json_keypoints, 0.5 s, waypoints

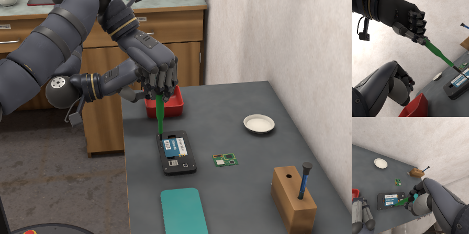R 420 -96 1022, 2 -5 -100, 93 -37 4, 2, tips 17 35 124, 17 59 125, 6 45 63, -10 43 56, -22 42 50. L 414 21 962, 84 25 -49, -51 3 -86, 0, tips 21 -44 80, 18 -48 125, 6 -43 74, -10 -40 67, -22 -39 60. Base. Camera 509 -868 1489, -6 83 -56, 100 7 -1
{"right": {"points": [417.8, -89.9, 1142.1, 409.7, -91.9, 1021.9, 430.4, -100.1, 1022.7], "thumb": [17.1, 34.7, 124.2], "index": [17.4, 58.8, 125.2], "middle": [6.4, 45.0, 62.9], "ring": [-10.3, 43.0, 55.9], "little": [-22.1, 42.1, 50.4]}, "left": {"points": [314.1, -8.3, 1021.1, 409.4, 21.4, 953.8, 419.6, 20.9, 970.9], "thumb": [20.9, -44.3, 80.4], "index": [17.6, -47.9, 124.6], "middle": [6.0, -43.4, 74.3], "ring": [-10.1, -39.8, 66.6], "little": [-22.3, -38.7, 59.9]}, "base": [0.0, 0.0, 0.000]}

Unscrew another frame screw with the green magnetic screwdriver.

{"right": {"points": [417.5, -89.7, 1144.0, 410.5, -92.1, 1023.8, 429.1, -99.5, 1024.6], "thumb": [19.8, 56.5, 115.4], "index": [19.9, 36.5, 115.3], "middle": [6.3, 45.1, 63.0], "ring": [-10.6, 42.4, 55.6], "little": [-21.7, 42.2, 50.4]}, "left": {"points": [314.0, -8.5, 1021.1, 409.3, 21.3, 953.8, 419.5, 20.8, 971.0], "thumb": [21.0, -44.0, 79.8], "index": [17.2, -47.6, 124.3], "middle": [6.0, -43.2, 74.8], "ring": [-10.1, -39.9, 66.5], "little": [-22.1, -38.9, 60.0]}, "base": [0.2, 0.0, 0.000]}
